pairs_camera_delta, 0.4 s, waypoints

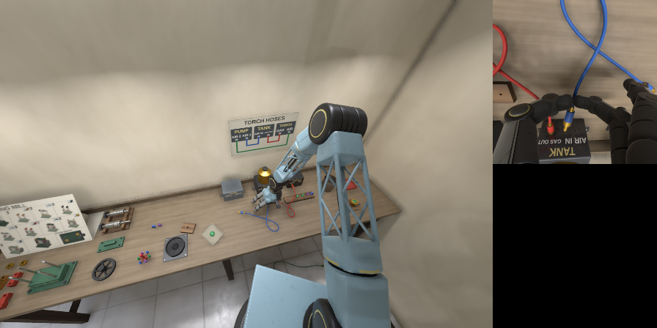R 145 262 1095, -10 63 77, -97 11 -22, 0, tips 0 -15 159, 30 95 176, 0 7 162, -30 94 177. Base. Head 15 45. Camera 1813, 0 -71 -71

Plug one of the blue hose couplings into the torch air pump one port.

position x=-10 y=-4 z=+27 rotation rx=+0.5 ry=+0.1 rz=+0.0 thumb thumb_x=+0 thumb_y=+10 thumb_z=-6 index index_x=+0 index_y=+0 index_z=+0 middle middle_x=+0 middle_y=-17 middle_z=-11 ring ring_x=+0 ring_y=+0 ring_z=+0
